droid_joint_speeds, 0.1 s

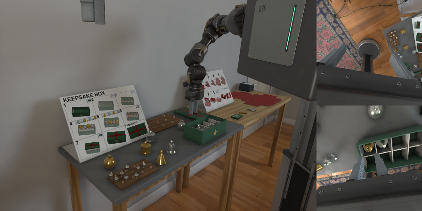R joints 59 95 -109 127 -44 -25 -19, 189 -513 153, 1 0 -100, -77 -64 -1, 28. L joints 130 6 -116 72 -84 43 149, 568 117 575, 1 0 -100, 0 -100 0, 110. Torso joints 876. Base. Camera 485 585 546, -9 -95 -31, -100 9 3

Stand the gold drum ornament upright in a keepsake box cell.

[0.13, -0.63, 0.26, -0.05, -0.52, -0.07, 0.74, 0.75, 0.02, 0.06, 0.06, 0.11, 0.00, -0.04, 0.07, 0.00, 0.001, 0.000, 0.000, 0.00]
